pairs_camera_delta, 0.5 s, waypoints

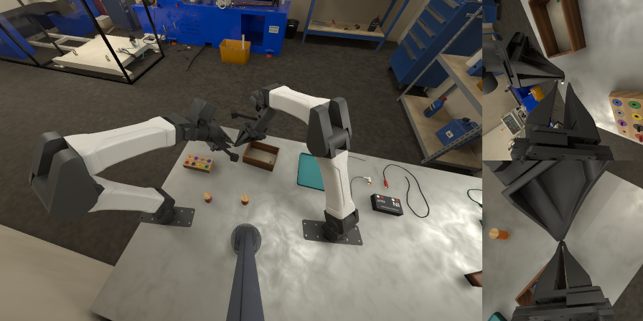R -18 -66 678, -53 70 48, -50 -72 48, 4. L -40 -63 657, 41 -3 91, -66 68 31, 18. Camera 633, 0 -56 -83

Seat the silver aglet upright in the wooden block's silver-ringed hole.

R: grip=-4 | L: position x=+5 y=+2 z=+7 grip=-9
